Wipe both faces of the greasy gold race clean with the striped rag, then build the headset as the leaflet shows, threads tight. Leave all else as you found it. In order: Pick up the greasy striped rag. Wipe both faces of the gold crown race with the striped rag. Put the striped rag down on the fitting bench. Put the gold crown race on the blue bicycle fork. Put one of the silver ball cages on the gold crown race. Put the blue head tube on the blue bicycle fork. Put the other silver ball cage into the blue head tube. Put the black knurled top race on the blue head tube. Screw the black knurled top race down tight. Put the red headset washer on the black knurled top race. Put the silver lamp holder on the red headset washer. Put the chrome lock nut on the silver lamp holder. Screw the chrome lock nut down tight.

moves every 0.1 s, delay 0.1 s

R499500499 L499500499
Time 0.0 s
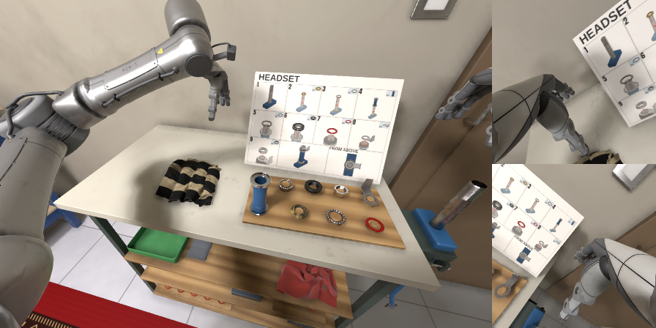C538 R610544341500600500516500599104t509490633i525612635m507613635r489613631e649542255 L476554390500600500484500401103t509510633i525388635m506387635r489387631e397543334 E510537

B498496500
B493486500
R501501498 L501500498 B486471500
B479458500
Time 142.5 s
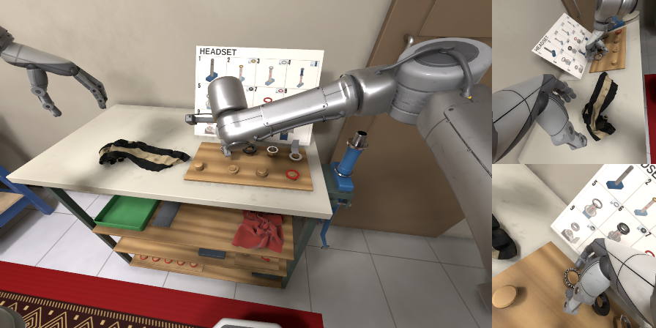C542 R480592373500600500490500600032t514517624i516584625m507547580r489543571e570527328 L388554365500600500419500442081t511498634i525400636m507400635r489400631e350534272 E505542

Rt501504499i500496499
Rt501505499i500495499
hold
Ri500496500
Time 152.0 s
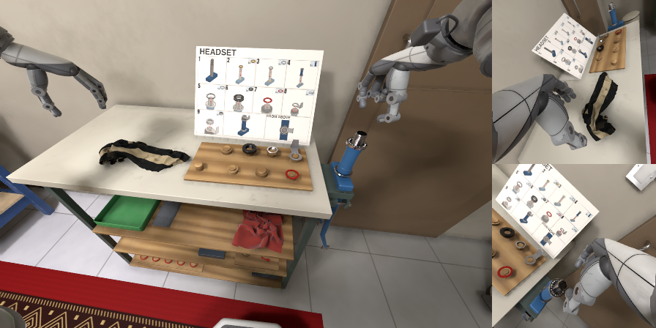C542 R566548349500600500490500600032t514517624i516584625m507547580r489544571e639512268 L387554365500600500419500442081t511498634i525400636m507400635r489400631e350534273 E505542

hold
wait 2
Ri500501502m500500501
Rt499495505i501508506m499501512
Rt497485510i503518510m498515537
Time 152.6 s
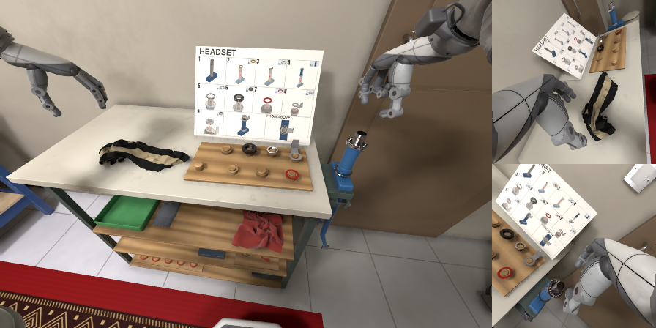C542 R566547349500600500490500600033t514517624i516585626m507547581r489544571e638511268 L387554365500600500419500442081t511498634i525400636m507400635r489400631e350534273 E505542

Rt496479509i507523508m499539550
Rt496479504i507515504m501561540
Ri506505501m502546518
Ri503503499m501528502
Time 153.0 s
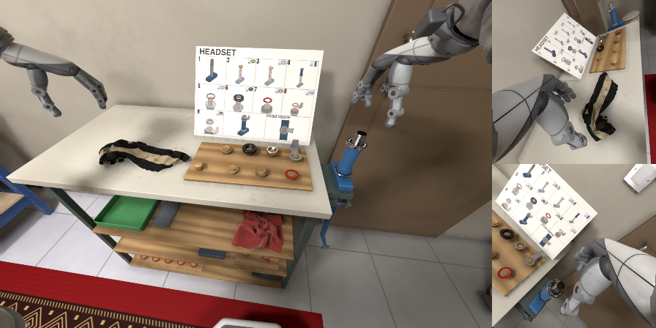C542 R566547349500600500490500600097t509492634i524609636m506601636r489544571e638511268 L387554365500600500419500442081t511498634i525400636m507400635r489400631e350534273 E505542

Rt500497499m500511500
Ri501503499
Rt500499500
R495501501501498500500t501506501i501501499m500493500
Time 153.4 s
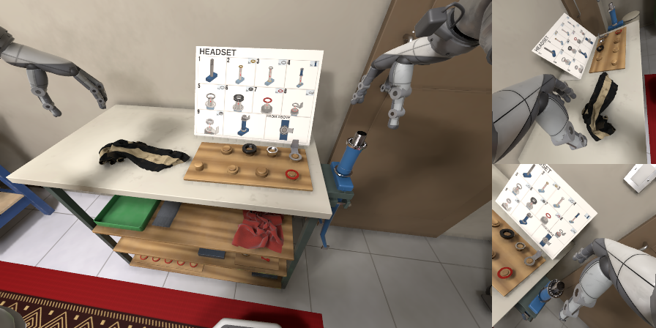C542 R566547349500600500490500600104t509490633i525610636m506612635r489544571e638511268 L387554365500600500419500442081t511498634i525400636m507400635r489400631e350534273 E505542

R484502505501496500500t501510501i500496500m500489500
R469505510500493500500t502512501i500493500m500489500e486494526
R455507514500490500500t502511500i500495499m500490500
R445512518500489500500t502510500m500490500
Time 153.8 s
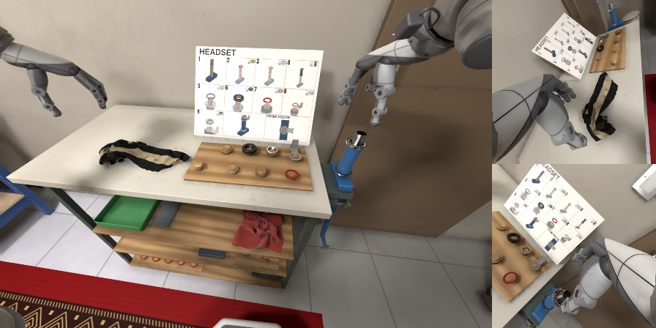C542 R557548352500600500483500599085t510501634i525602637m506601635r489544571e635510273 L387554365500600500419500442081t511498634i525400636m507400635r489400631e350534273 E505542

R440518519500489501500t501505500i500496499m500495500
R440526520500491501500t501504500i500493499m500495500e465505551
R441532519501493501500t501504500i500491500m500496500e463509549
R443535518501494501500t500504500i500502500m500497500e461513547
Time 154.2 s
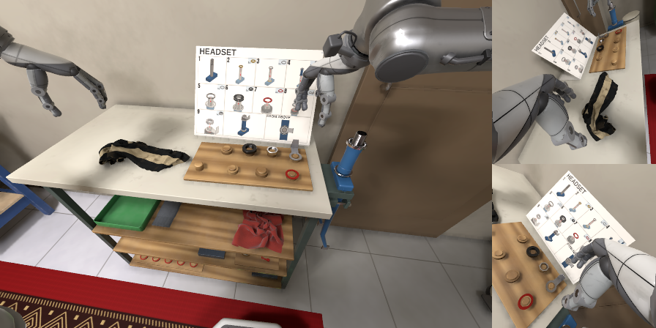C542 R533556360500600499470501595070t512508634i525595635m506593635r489544571e623510292 L387554365500600500419500442081t511498634i525400636m507400635r489400631e350534272 E505542

R444537518501495501500t500499500i500499500e460517545
R447536518501496500500t500501500i500497500
R451534516501496500500t500504500i500496500m500497500
R459528513501496501500t500501500i501500500m500499500
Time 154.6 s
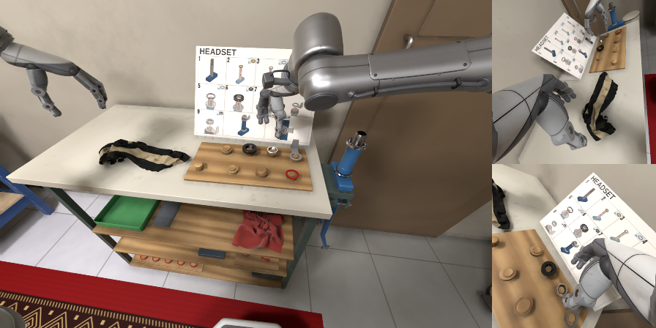C542 R510570367501600499463501593065t512510634i525592636m506591635r489544571e606516310 L387554365500600500419500442081t511498634i525400636m507400635r489400631e350534272 E505542

R470521509i500499500
R483512505501499501500i500498500
R494506502
hold
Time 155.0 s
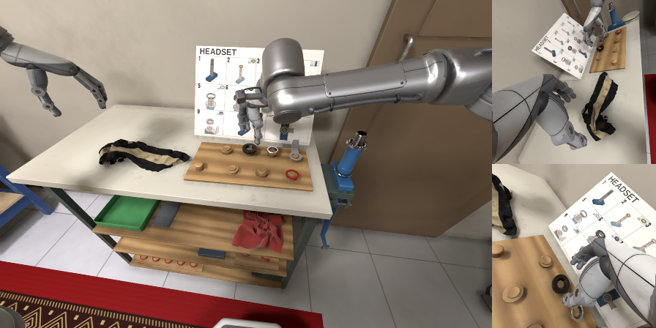C542 R499577371500600500460500592063t512511634i525591636m506590635r489544571e595522319 L387554365500600500419500442081t511498634i525400636m507400635r489400631e350534272 E505542

hold
hold
hold
R501508499
R501516499
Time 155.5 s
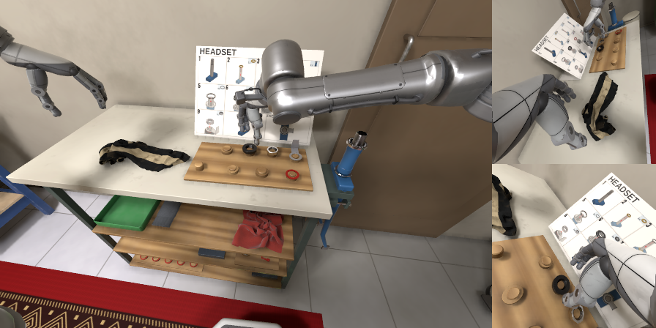C542 R499578371500600500460500592063t512511634i525590636m506590635r489544571e595522319 L387554365500600500419500442081t511498634i525400636m507400635r489400631e350534272 E505542

R501524499
R501526499e500513504
R501523499
R501517498
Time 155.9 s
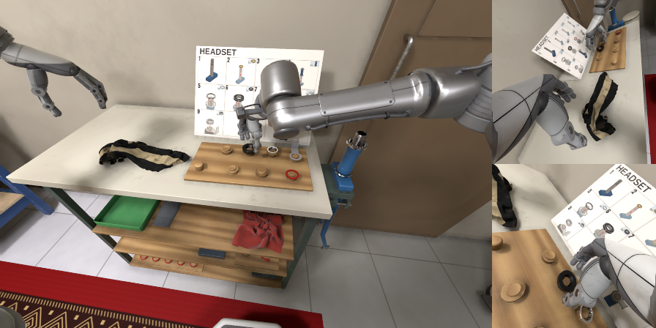C542 R499588371500600500460500592063t512511634i525590636m506590635r489544571e595528321 L387554365500600500419500442081t511498634i525400636m507400635r489400631e350534272 E505542

R501509498
R501503499
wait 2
R501501499t501503500i500497500m500496500
Rt501505500i500496500m500495500
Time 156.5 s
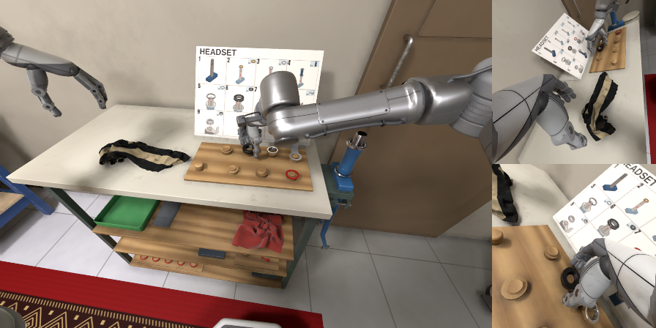C542 R499590371500600500460500592063t512511634i525590636m506590635r489544571e595530321 L387555365500600500419500442081t511498634i525400636m507400635r489400631e350534272 E505542

Ri500496500m501495500
Rt501504500i500495500m501495500
Rt501504500i500495500m500495500
Rt501504500i500495500m500495500
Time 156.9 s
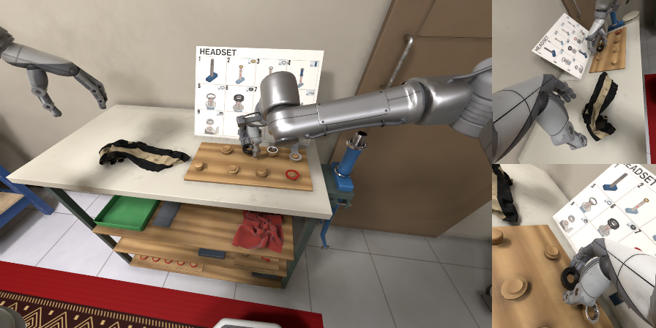C542 R499590371500600500460500592050t513517634i525584636m507582636r489544571e595530321 L387555365500600500419500442081t511498634i525400636m507400635r489400631e350534272 E505542

Rt501504500i500494500m500495500
Rt501504500i500494500m500495500
Rt501504500i500494500m500495500
Rt500504499i500497499m500497499
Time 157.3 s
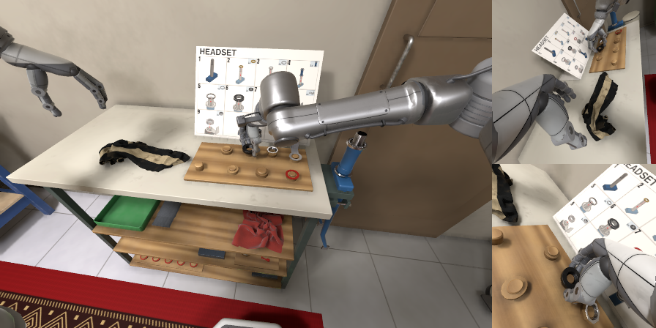C542 R499590371500600500460500592042t513520634i525578636m507578636r489544571e595530321 L387555365500600500419500442081t511498634i525400636m507400635r489400631e350534272 E505542

Rt501517497i499492498m500493497r500500498
Rt503529493i499487497m499488496r500500497
Rt503532491i498485496m499486495r500500497
Rt503532491i498483496m499485495r500500497
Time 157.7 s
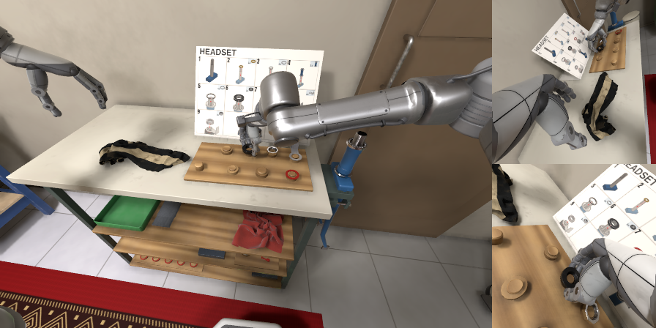C542 R499590371500600500460500592039t514522634i526577635m506576635r489544568e595530321 L387555365500600500419500442081t511498634i525400636m507400635r489400631e350534272 E505542

Rt503531491m500484495r500500497
Rt503531491r500500497
Rt503531491r500500497
Rt503532491r500501497
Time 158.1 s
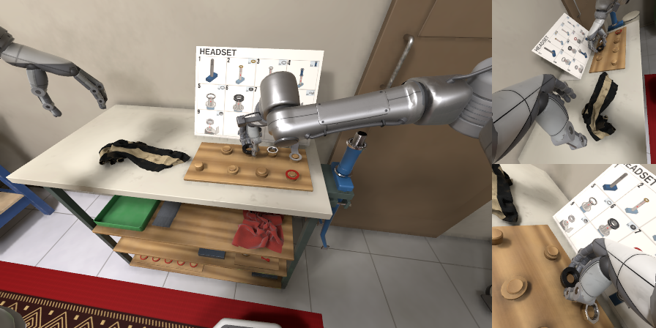C542 R499590371500600500460500592038t514522634i526577636m507576635r489544565e595530321 L387555365500600500419500442081t511498634i525400636m507400635r489400631e350534272 E505542

Rt503532491r500501497
Rt503532491
Rt503532491r500501498
Rt503532491
Rt503532491r500501499
Rt503532491r500501499
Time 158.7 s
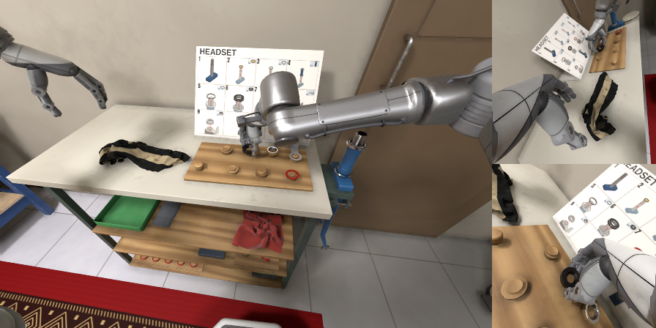C542 R499590371500600500460500592038t514522634i526577636m507576635r489546561e595530321 L387555365500600500419500442081t511498634i525400636m507400635r489400631e350534272 E505542

Rt503532491
R501494499t502532491
R502484499t502532491
R509472496t502532491
R522465491t502532491
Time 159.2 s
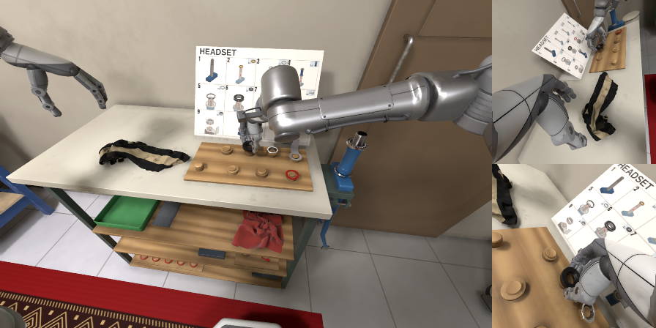C542 R500586371500600500460500592038t514522634i526577636m507576635r489546560e596528321 L387555365500600500419500442081t511498634i525400636m507400635r489400631e350534272 E505542

R537461487t502532491e531474474
R548459484t502532491e539473465
R553458482t502532491e541475460
R553458481t502532491m499485495e540478457
